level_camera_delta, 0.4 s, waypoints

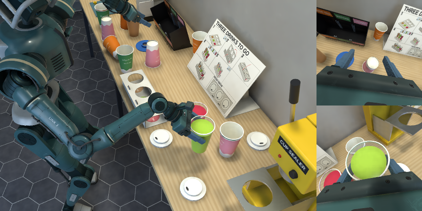R 159 889 746, 78 62 -9, -12 0 -99, 83. L -68 825 1430, 72 64 28, 37 -1 -93, 84. Base. Camera 1927, 0 71 70, 100 0 0

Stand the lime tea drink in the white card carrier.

R412475611500480499493 L500500500 B500500500
